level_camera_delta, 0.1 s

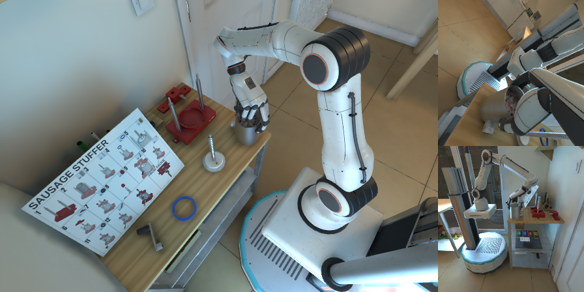R 75 747 571, -16 97 -18, 71 -2 -71, 90, tips 22 18 177, 34 129 178, 9 131 178, -14 57 88, -30 57 79. Base. Camera 1614, -4 86 52, 100 5 0

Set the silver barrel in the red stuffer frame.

R500489500500500500486t504554485i498471498m500469495r500501496l500501497
